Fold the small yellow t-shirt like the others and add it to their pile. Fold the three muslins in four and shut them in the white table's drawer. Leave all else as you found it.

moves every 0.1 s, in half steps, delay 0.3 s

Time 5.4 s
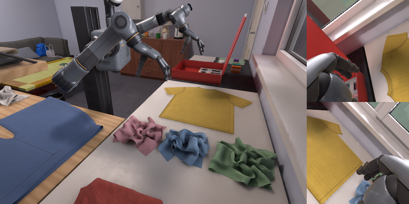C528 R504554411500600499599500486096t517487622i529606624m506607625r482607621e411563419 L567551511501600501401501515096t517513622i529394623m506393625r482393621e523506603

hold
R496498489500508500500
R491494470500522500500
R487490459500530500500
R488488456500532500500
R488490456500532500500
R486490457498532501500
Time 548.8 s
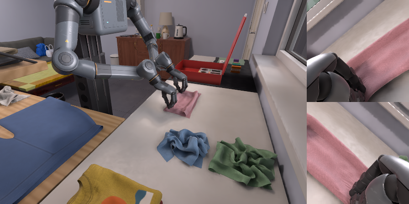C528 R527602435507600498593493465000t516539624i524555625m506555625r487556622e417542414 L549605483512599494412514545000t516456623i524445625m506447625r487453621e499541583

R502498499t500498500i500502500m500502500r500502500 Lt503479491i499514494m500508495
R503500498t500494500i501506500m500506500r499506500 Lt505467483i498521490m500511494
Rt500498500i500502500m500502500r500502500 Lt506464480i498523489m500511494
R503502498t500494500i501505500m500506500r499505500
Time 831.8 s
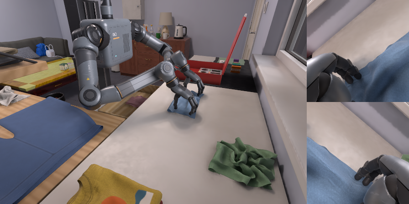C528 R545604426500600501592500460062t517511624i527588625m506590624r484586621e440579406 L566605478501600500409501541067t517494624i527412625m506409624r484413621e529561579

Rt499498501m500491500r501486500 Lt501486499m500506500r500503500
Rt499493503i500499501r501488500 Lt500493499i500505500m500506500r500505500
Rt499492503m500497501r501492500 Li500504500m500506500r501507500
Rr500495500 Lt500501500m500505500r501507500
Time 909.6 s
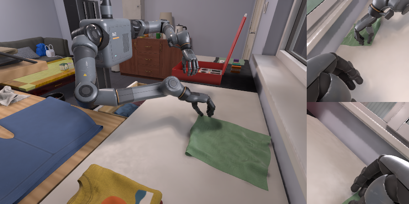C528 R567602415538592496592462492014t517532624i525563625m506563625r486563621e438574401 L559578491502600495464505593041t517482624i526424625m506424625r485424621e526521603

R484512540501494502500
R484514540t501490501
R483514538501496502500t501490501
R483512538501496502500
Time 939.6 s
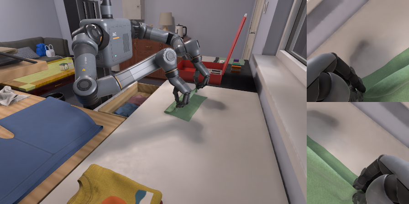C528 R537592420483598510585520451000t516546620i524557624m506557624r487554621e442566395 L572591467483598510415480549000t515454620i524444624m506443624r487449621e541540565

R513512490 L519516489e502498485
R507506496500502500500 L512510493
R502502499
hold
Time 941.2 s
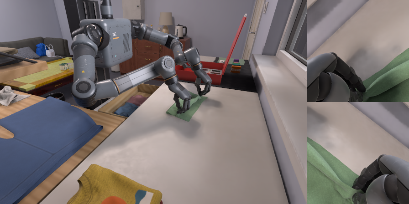C528 R537599419491599505585510448000t516546620i524557624m506557624r487554621e438568395 L574600465492600505416491553000t515454620i524444624m506443624r487449621e539545566

R493506504 L493506504
hold
hold
R500502500500500500500
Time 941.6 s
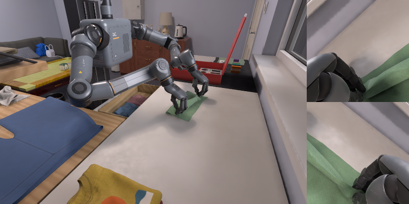C528 R536601420497600502585503448000t516546620i524557624m506557624r487554621e434569396 L572602466499600501415498553000t515454620i524444624m506443624r487449621e538547570

R500500500
hold
hold
hold
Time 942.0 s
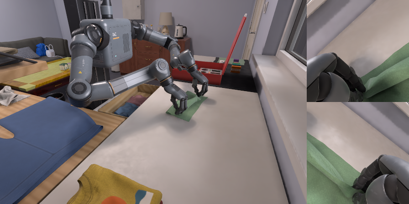C528 R536601420497600502585503448000t516546620i524557624m506557624r487554621e434569396 L572602466498600501415498553000t515454620i524444624m506443624r487449621e538547569

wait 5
R500502500 L500502500
hold
R498502501
R498502501 L500502500
R500502500 L498504501
R500502500
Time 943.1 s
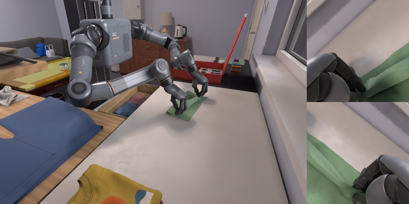C528 R536601420497600502585503448000t516546620i524557624m506557624r487554621e434569396 L572602466498600501415498553000t515454620i524444624m506443624r487449621e538547569

R500502500 L501502502
R500502500 L501502502
R500502500 L500504500
R500502500
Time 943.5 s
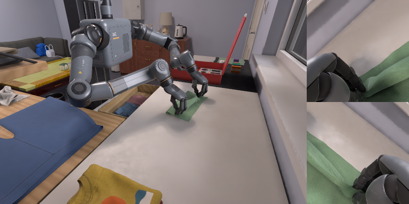C528 R536602420497600502585503448000t516546620i524557624m506557624r487554621e434569396 L572603466498600501415498553000t515454620i524444624m506443624r487449621e538547569

L500502500
R500502500
hold
hold
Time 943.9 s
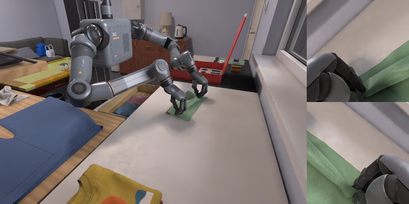C528 R536602420497600502585503448000t516546620i524557624m506557624r487554621e434569396 L572604466498600501415498553000t515454620i524444624m506443624r487449621e538548569

hold
L500502500
hold
R500502500 L500504500
hold
L500504500
Rt506525487 Lt507474486
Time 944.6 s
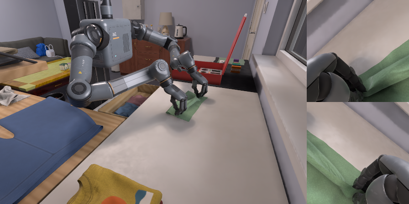C528 R536602420497600502585503448000t516546620i524557624m506557624r487554621e434569396 L572604467498600501415498553000t515454620i524444624m506443624r487449621e538548569

R503500498t504517492i499486495m500493497r500501500 L502500499t505481491i499514494m500508497r500498500
R507500496499500498500t502500500i500496499m500499499r500505500 L503498498t503498499i500504498m500502499r500495500
R507500496t501486503i500504500m500504500r499508500 L505500497499500498500t502510503i500497500m500497500r499492500
R505502497t501487504i500503501m500503501r500505500 L505502497t502511503
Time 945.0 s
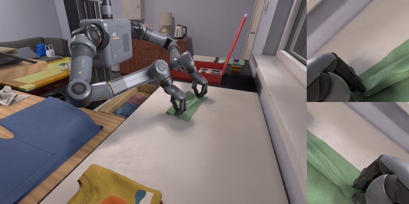C528 R536602420497600502585503448000t516546620i524557624m506558624r487554621e434569396 L572604467498600501415498553000t515454620i524444624m506443624r487448621e538548569

R505502497t501482503i501509501m500508501r499508500 L503502498t502514503i501494501m500495501r499494500
R507502496t500493501i500504500m500503500r500503500 L503500498t501507501i500496501m500497501
R507502496t500493500i501506500m500506500r499507500 L503502498t500504500i501494500m500495500r500496500
R507502496499500498500t500499500i500501500m500501500r500502500 L503504498m500496500
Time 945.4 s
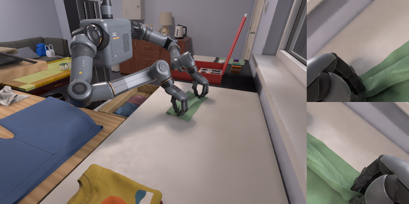C528 R537603419498600501585502448013t517532624i525562625m506562625r486561621e434569396 L573604466499600501415499553008t517465623i525441624m506441624r486440621e538548569

R507502496t500495500i501506500m500506500r499506500 L503504498499500498500t499502500i501494500m500494500r500497500
R505504497t500498500i500502500m500502500r500502500 L503502498t500503500i501494501m500494501r500497500
R505504497t500493500i501507500m500507500r499507500 L503502498t500504500i501494501m500494501
R507502496t500498500i500502500m500502500r500502500 L505502497t500505500i501494501m500494501r500497500
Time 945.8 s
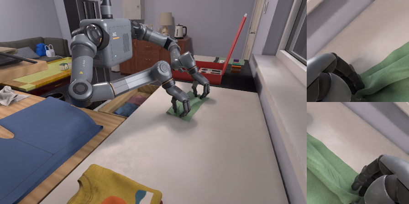C528 R539603418499600501585502448023t517527624i525567625m506567625r486567621e435569396 L574604465500600500415500553016t517469623i525436624m506436624r486436621e538548568

R507504496t500494500i501508500m500508500r499506500 L505504497
R507504496499500498500t500499500i500503500m500504500r500501500 L502504496t500503500i500495500m500495500r500497500
R507502496t500493500i501510500m500510500r499506500 L503504498500500500500m500496501
R507502496t500493500i501510500m500510500r499506500 L503504498
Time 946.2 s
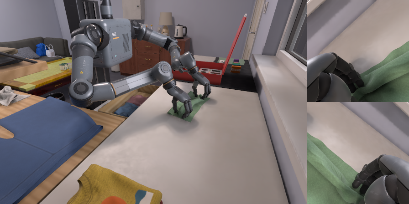C528 R540603418499600501585501448033t517522624i526571624m506571624r485572621e436569396 L575604465500600500415500553027t517474623i526431625m506430624r486433621e538549568

R505504497i501510500m500510500 L503502498m500499501
Lt500495500i500502500r500503500
R500502500 Lt501489498i499506499m500502499
Ri500501500m500501501 L500504500t501483496i499510498m500504499
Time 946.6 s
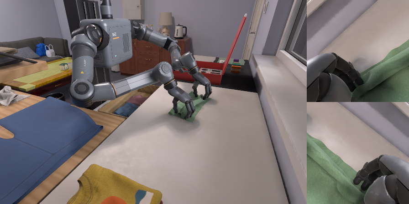C528 R541603417500600500585500448050t517515624i527582624m506582624r485579621e436569396 L575604464500600500415501553031t517475623i526427625m506429625r485431621e538549567

Rt500503500m500503501r500498500 Lm500505499r500502500
Rt501509499i500496500m500499500 Lt500496499i500503500m500503500
Rt501515498i499492500m500497500 Lt500503501r500503500
Rt501520496i499488499m500494499 Lt500506502i500498501
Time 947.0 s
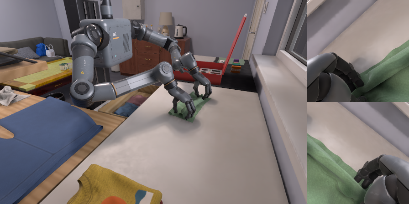C528 R541603417500600500585500448053t517514624i527584624m506584624r485579621e436569396 L576605464500600500415500553010t518461620i525436623m506432624r486434621e538549567

Rt501512498m500494500r500498500 Lt500505502r500502500
Rt500504500i500495500m500495500r500496500 Lt499504502m500500501
Rt499481503i501507501m500500501r500502500 Lt499503501i500498501r500501500
Rm500502501 Lr500501500
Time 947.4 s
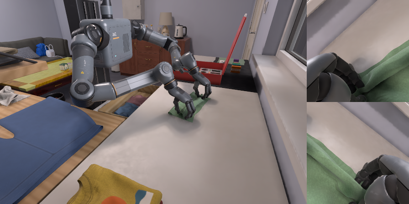C528 R541604417500600500585500448026t518533621i526573624m506579624r485578621e436569396 L576605464500600500415500553013t518465622i525436624m506433624r486437621e538549567

Ri501508501 Lr500502500
Ri500505500m500502501
Rm500502501 Lt500501500
Rt500499500
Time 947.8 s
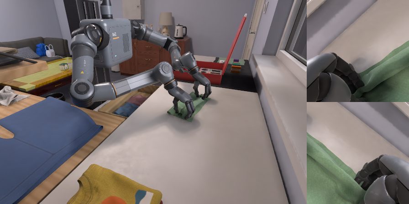C528 R541603417500600500585500448046t517516624i526579625m506579624r485579621e436569396 L575604464500600500415501553017t517468623i525435624m506433624r486438621e538549567

hold
Ri500499500m500502501
Ri500498500
Rt500498500i500499500m500504501r500501500
Rr500502500 L498504501t500502500i500498500r500498500
R498504501t500499500m500504500r500501500 L497504502t500503500r500497500
Rt500498500i500502500m500506500r500502500 L496504505t500509500i501494500m500495500r499490500
R498502501t500499500i500501500m500505500r500501500 L496504505500500500500t500504500i500499500m500499500r500495500
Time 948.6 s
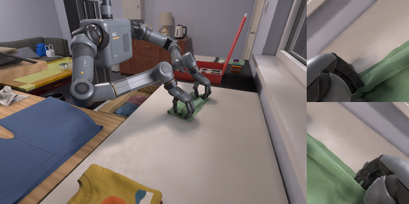C528 R541603417500600500585500448050t517513624i527581625m506580625r484580621e436569396 L575604464500600500415501553018t517469623i525435624m506433624r486439621e538549567

R497502502t500497500i500503500m500507500r500503500 L495502503t500508500i501494500m500494500r499492500
Rt500498500i500501500m500504500r500501500 L495502503t500502501i500496501m500497501r500497500
R498504501t500496500i500503500m500506500r500503500 L495502503t500507501i501490501m500491501r499493500
R498502501t500498500m500504501r500502500 L495502503t500502501i501494501m500495501r500498500
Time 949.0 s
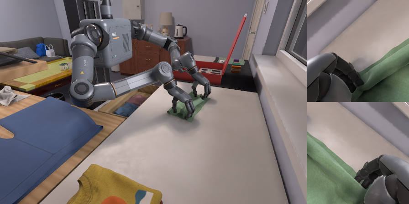C528 R540603417500600500585500448055t516512624i527582625m506584624r484582621e436570396 L574604465501600499415501553028t517475623i526431624m506430624r485431621e537549568

R497502502t500496500i500505500m500506501r500504500 L495504503t500508500i501490500m500490500r499494500
Rt500498500m500504501r500502500 L495504503t500503500i500497500m500496501r500500499
R498504501t500497500m500505500r500503500 L495504503500500500500t500509499i501493499m500492500r500495500
R498504501 L495504503i500496499m500496500r500498500
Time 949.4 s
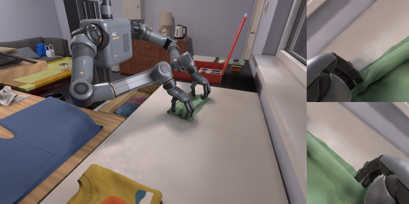C528 R540603418500600500585500447062t516509624i527586625m506588625r484585621e435570396 L573604466501600499415501553040t517480624i526423625m506423625r485425621e537549569

R498502501t500497500i500501500m500505500r500503500 L495504503t501512499i500495499m500491499r499493500
R498502501 L497502502t501508500i500501500m500494500r500496500
R498502501t501496500i500502500m500504500r500503500 L498502504500500500500t500508500i500498501m500492500r499494500
R498504501i500502500 L496502505t500505500m500494500r500496500
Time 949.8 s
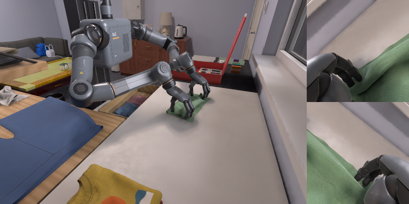C528 R539603418500600500585500447068t516506624i527589625m506592624r484588621e435570396 L572605467501600499415501553056t517489623i527416624m506417624r485421621e537549570

R497504502t500497500i500503500m500503501r500503500 L495502503t500506500i500497500m500493500r500495500
R497502502t500498500 L495502503i500497500m500495500r500496500
Rt500497500i500503500m500503501r500503500 L495502503t500504500i500496500m500496500r500496500
R498504501m500502500 L495502503i500496500
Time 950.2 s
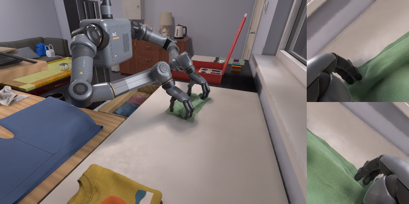C528 R538603418500600500585500447074t517502624i528591625m506595624r483591621e434570396 L571605467501600499415502553069t517497623i527414625m506409624r484415621e537550571

L497504502t500501500m500497500
R498504501m500501500 Lt500491501i500504500m500503501r500503500
Rm500502500 L500502500500500500500t500480500i499510500m500507501
Rt500504500i500497500m500499500r500495500 Lt501470498i499516499m500511500
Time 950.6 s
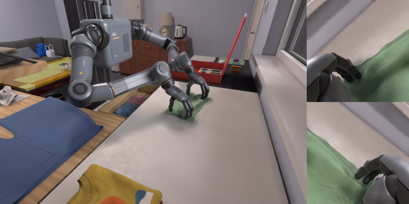C528 R538603419500600500585500447079t517499624i528594625m506597625r483594621e434570396 L570605468501600499415502553076t517500623i528409625m506404624r484411621e536550572

Rt500510501i500494501m500497500 Lt502473497i499514499m500510500r500503500
Rt500514501i499492501m500495500 L502506499t501485498i499510499m500510500r501508500
Rt500509500m500495500r500497500 Lt500496500i500506500m500510500r501512500
Rt500502500i500498500 Lt499503501r501512500
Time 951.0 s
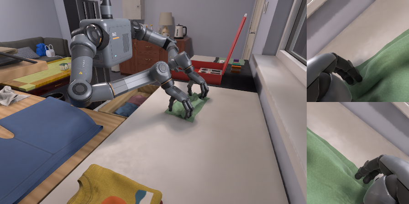C528 R538603419500600500585500447074t517503624i528591625m506597624r484590621e434570396 L570605468502600499415502553038t518474622i526424624m506414624r484414621e536550572

Ri500499499m500497500r500497500 Lt499504501m500506500r501509500
Rt500498499i500499499r500496500 Lm500504500r501506500
Rt500497499 Lt500504501r500504500
Rt500498499i500499500m500497500r500497500
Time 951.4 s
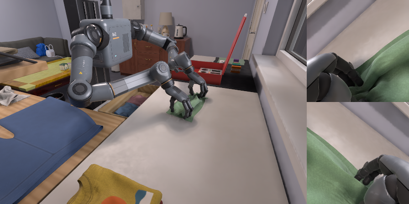C528 R538603419500600500585500447063t517510624i527587625m506593624r484587621e434570396 L570605468502600499415502553028t517471622i526430624m506423624r485428621e536550572

R500502500i500498500m500496500r500497500 Lr500502500
Lt500504501
Rt500501500r500498500
Rr500498500
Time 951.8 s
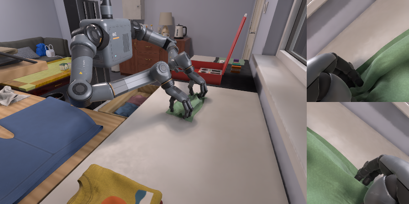C528 R538604419500600500585500447063t517508623i527586625m506590624r484583621e434570396 L570605468502600499415502553028t517472623i526430624m506425624r486432621e536550572

Ri500499500
Lm500501501
Rm500498500 L500504500t500506501i500497501m500499501r500497500
R500500500i500499500 L502502499t500505501i500498501m500501501
L503502498t500510500i501493500m500497500r499490500
R500498500i500499500r500499500 L504500500t499504500i500496500m500498500r500495500
Rt500501500i500499500 L504500500t499508500i501494500m500496500r499493500
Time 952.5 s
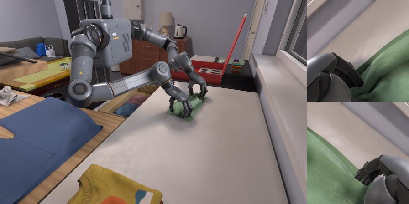C528 R538604419500600500585500448061t517509623i527584625m506588624r484580621e434570396 L570604468502600499415502553031t517475623i526429625m506425625r485431621e536550572

R502496499 L503498498t500504500i500499500m500499500r500499500
R502488499t500499500i500501500r500501500 L503490498t500510500i500495500m500493500r499494500
R500480500t500499500m500499500r500503500 L502482499t500502500i500499500m500498500r500499500
R500476500t500494500i501507500m500504500r499510500 L500476500t500505500i501495500m500495500r499494500
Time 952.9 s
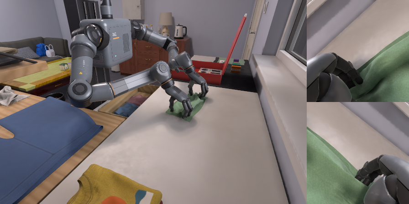C528 R538603419499600500585501448060t517509623i527583625m506587624r484580621e434570396 L571604468501600499415502553043t517482623i526423625m506423625r485423621e536550572

R500476500t500499500i500502500m500499500r500505500 L500474500t500499500i500499500m500499500r500498500
R498472497500492500500t500497500i500503500m500501500r500505500 L500472507500508500500t500502500i500497500m500498500r500497500
R496468489500482500500t500501500i500498500m500499500r500500499 L500468516500518500500t500500501i500499500
R493466485502478499500t500501500m500499500 L496466521501524502500t500501500
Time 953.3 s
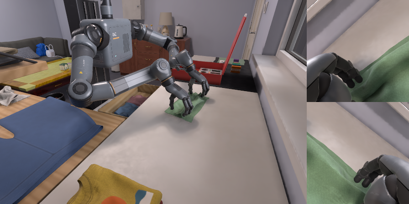C528 R538599419499600500585501448065t517506623i527587625m506589624r484586622e435569396 L571600467501600499415502553053t517488623i527420625m506419625r484419621e537548572

R494466487502476499500t500502500 L495466522501524502500t500499500i500501500m500501500r500501500
R494466487500476500500t500502500i500499500r500497500 L496466521501524502500t500496500i500502500
R493468485500476500500t500512500i500494500m500497500 L496466521501526502500t500499500i500501500
R496478489500484500500t500503500i500497500 L498476515501518502500
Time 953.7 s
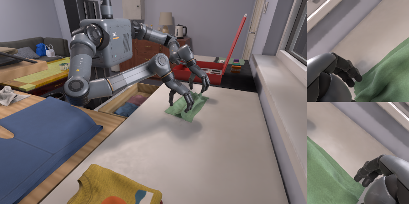C528 R537592417500600501591500459064t517506623i527586625m506587624r484587621e432564392 L571593471501600499423501564054t517489624i527418625m506418625r484418621e537542578

R498490497500494500500t500510500i500494500m500497500 L500490507
Rt500496500i500501500
Rt500496500 L502500499500500500500
Rt500499500i500499500r500499500 Lt500499500i500501500m500501500r500501500
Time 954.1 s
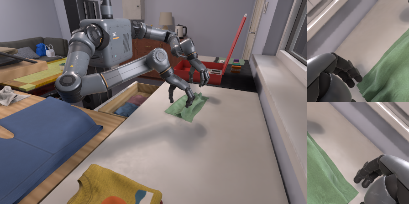C528 R536586414500600500596500473054t517513624i527582625m506585624r484584621e429560389 L570588475500600500434500575052t517487624i527420625m506419625r484419621e537537583

R498508508500504500500t500503500i500496500m500495500r500495500 L498506492500498500500r500505500
R497516523499510498500t500505500i500495500m500494500r501494500 L495516484499492498500t501489499i500506500m500503500r501506500e504510484
R497522530499514498500t500504500i500495500 L495524480499490498500t500497500i500503500m500503500r500502500
R496524533500516500500t500505500i499494500m500495500r500495500 L494524478499490498500t500495500i499506500m500506500r500505500
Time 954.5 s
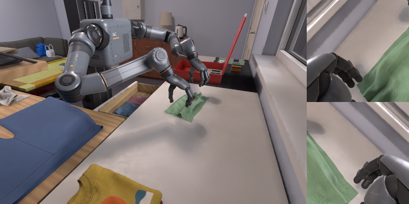C528 R536586414500600500596500473054t517512624i527581625m506583624r484584621e430561390 L570588475500600500434500575051t517487624i527420625m506419625r484419621e537538582

R496524533500516500500t500509500m500491500r501490500 L492524479500490500500t500497500i499505500m500510500r500505500
R497522534499514498500t500504500i499494500m500495500r501495500 L492522479500490500500t500495500i499506500m500511500r501506500
R496522533499514498500t500508500i499491500m500492500r501492500 L494522478497490499500t500491500i499509500m500512500r501509500
R496522533499514498500t500503500i500495500m500496500 L494522478499490498500t500490500i499506500m500505500r500505500
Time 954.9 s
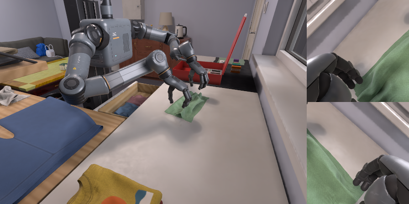C528 R535591421500600500593500462041t517518624i526574625m506576624r485576621e432566393 L569592470501600500429501570040t517481624i526425625m506424625r485425621e537542577

R498522524499510498500t500504500i500495500m500496500 L495520484499492498500t500496500i499506500m500504500r501506500
R500520512500506500500t500504500i500496500m500496500r500495500e505506504 L497518490t500497500i500504500m500502500r500504500
R500518507t500504500m500496500 L497518495500498500500t500496499i500504499m500502499r500504500
R500516507t500501500i500499500m500500501 L498516497t501487496i499508497m500504498
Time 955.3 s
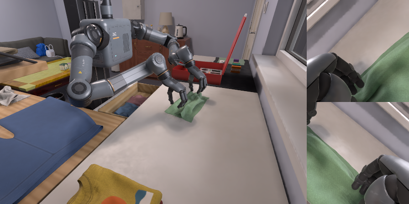C528 R535596428502600499588498453026t517525624i525567625m506568624r486567621e435571397 L567597465501600499424502565020t517472624i525434625m506436625r486433621e537546572

R501516506499502498500t501510497i499494498m500498499 L498516497t500498500i500501500m500501500
R501516506t500501500i500499500m500500501 L498516497500498500500t500496499i500503500m500501500r501506500
R500512504t501508498i500496499m500497499 L499510498t501491497i500506498m500503499
Rt501513496i499493498m500496499r500495500 L499504498t500504501i500498500m500499500r500499500
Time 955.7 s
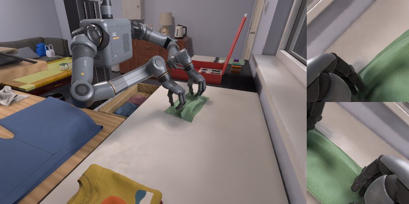C528 R535600429502600499587498451019t517528624i525563625m506565625r486563621e435571398 L567601464501600499423502563007t517464622i525441623m506439623r486438621e537549571

Rt500498501i500502501m500499500r500501500 Lm500498501
Rt499493502r500501500
Li500498501
Ri500502500
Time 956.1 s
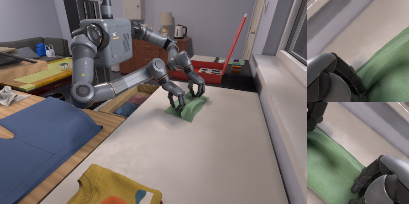C528 R535602430502600499587497450002t518540621i524557623m506562624r486561621e435572398 L567603464501600499422502563005t518463622i525442623m506440623r486441621e537550570

hold
hold
hold
hold
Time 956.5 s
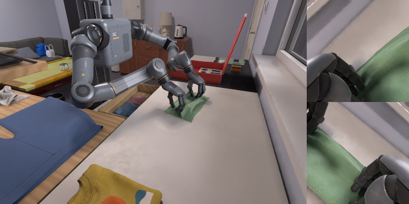C528 R535602430502600499587497450016t517531623i525563625m506563625r486563621e435572398 L567603464501600499422502563014t517469623i525438625m506438624r486438621e537550570

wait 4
R498502501 L500502500
hold
R500502500 L500502500
R500502500 L500502500
R500502500
R500502500 L500502500
R500502500 L500502500
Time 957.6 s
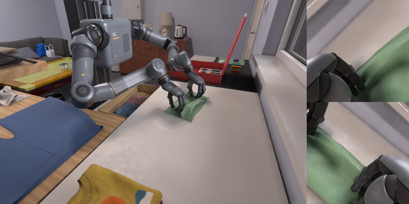C528 R535603430502600499587497450016t517531623i525563625m506563625r486563621e435572398 L567603464501600499422502563014t517469623i525438625m506438624r486438621e537550570

hold
R500502500 L500502500
hold
R500502500 L500502500
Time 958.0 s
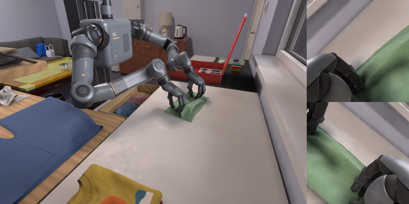C528 R535603430502600499587497450016t517531623i525563625m506563625r486563621e434572398 L567604464501600499422502563014t517469623i525438625m506438625r486438621e537550570

hold
hold
hold
R502502499t500499500i500501500m500501500r500501500 Lt500501500i500498500m500499500r500498500
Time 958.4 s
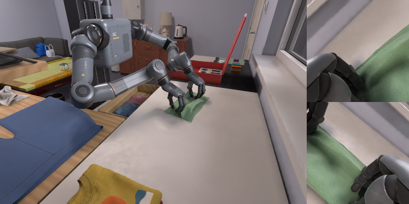C528 R535604430502600499587497450016t517530623i525563625m506563625r486563621e434572399 L567604464501600499422502563014t517469623i525438625m506438625r486438621e537550570

R503502498t500497500i500503500m500503500r500503500 Lt500503500i500497500m500497500r500497500
R505500497t500494500i501505500m500505500r500505500 Lt500504500i500495500m500495500r500495500
R507502496t500496500i500503500m500503500r500503500 L502502499i500497500m500497500r500497500
R507502496t500492500i501506500m500506500r500505500 Lt500505500i500495500m500495500r500495500
R505502497t500495500i500503500m500503500r500503500 L502500499t500503500i500498500m500498500r500498500
R505502497t500492500i501506500m500506500r499506500 Lt500507500i500495500m500495500r500495500
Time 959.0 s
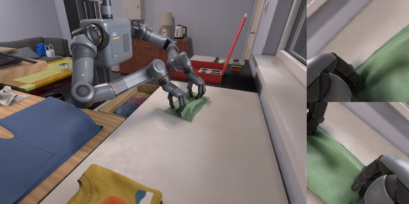C528 R536604429502600499587497450023t517527623i525566625m506566625r486567621e435572399 L567604464501600499422502563021t517472623i525435625m506434624r486434621e537550570

R505502497t500494500i500502500m500503500r500503500 Lt500505500i500498500m500498500r500498500
R505502497t501491500i501506500m500506500r499506500 Lt500507500i500495500m500495500r500495500
R505500497t500493500i500503500m500503500r500503500 L502500499t500504500i500497500m500497500r500497500
R506500499t500490500i501506500m500506500r499506500 Lt500505500i501495500m500494500r499494500
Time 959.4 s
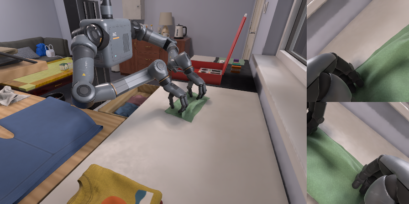C528 R537604429502600499587498450035t517520623i526572625m506572625r485572621e436572399 L567604463501600499422502563030t517477623i526430625m506430624r485430621e537550570

R506502499t500494500i500503500m500503500r500503500 Lt500502500i500497500m500497500r500497500
R505500497t500492500i501506500m500506500r499506500 Lt500505500i500495500m500495500r500495500
R505500497t500495500i500504500m500503500r500503500 L502502499t500503500i500497500m500498500r500498500
R505502497t500492500i501506500m500506500r499506500 Lt500505500i500495500m500495500r500495500
